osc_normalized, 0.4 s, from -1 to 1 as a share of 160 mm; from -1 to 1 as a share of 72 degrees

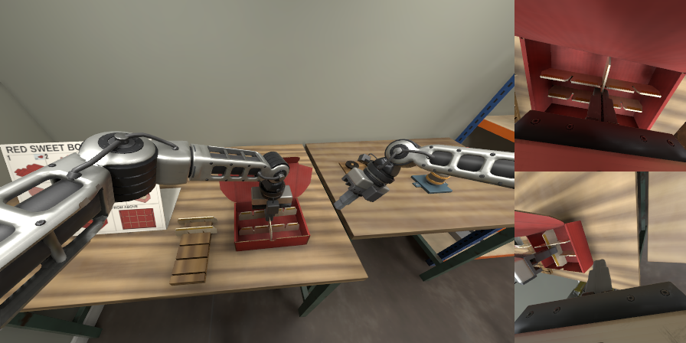R 414 -295 111, 1 47 -88, -2 -88 -47, 0. L 432 -84 56, -1 1 -100, -4 -100 -1, 1. Base. Head -6 42. Camera 123 -9 535, 74 -8 -67, -11 -99 0

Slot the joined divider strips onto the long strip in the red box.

[0.000, 0.000, 0.000, 0.000, 0.000, 0.000, 1.00, 0.002, 0.001, -0.043, 0.000, 0.000, 0.000, 1.00, 0.000, 0.000, 0.000, 0.000, 0.000]
